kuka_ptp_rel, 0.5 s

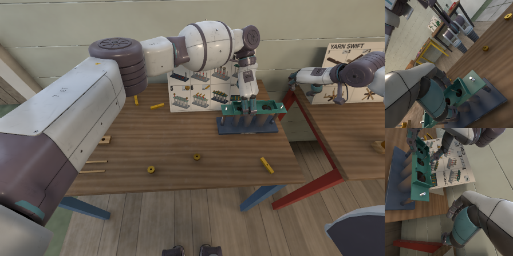R joints 40 79 -44 105 67 -37 -26, 648 -517 175, 33 -33 -88, 70 71 0, 45, tips 21 25 153, 30 90 155, 6 91 154. L joints 86 -3 -93 59 121 -88 -127, 586 -263 154, 0 -28 -96, 100 -1 0, 52, tips 22 -21 153, 34 -94 155, 9 -94 155. Torso joints 565. Base. Head -3 55. Camera 104 -4 694, 57 -3 -82, -5 -100 0

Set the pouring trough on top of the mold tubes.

L: GRIP(70.0)
L: SET_thumb({thumb_x -2.4, thumb_y 24.8, thumb_z 3.0})
L: SET_index({index_x 1.2, index_y -16.8, index_z 1.2})
L: SET_middle({middle_x 0.5, middle_y -17.7, middle_z 2.6})
